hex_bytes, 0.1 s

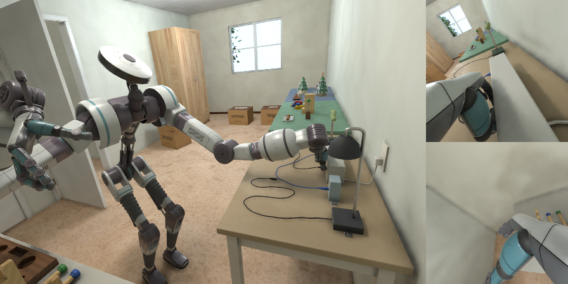R -378 180 492, 87 47 -10, -32 41 -85, 119, tips 21 -14 152, 30 130 154, 6 130 155. L 489 574 1000, 14 99 -4, -25 0 -97, 0, tips 23 -44 133, 28 -68 135, 9 -56 78. Base. Camera 609, -4 35 94, 99 11 0

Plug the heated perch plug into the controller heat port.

800800800800800800000800800800800800800800800800800800800800800800FFF8008008007F97EC811800800800800800800
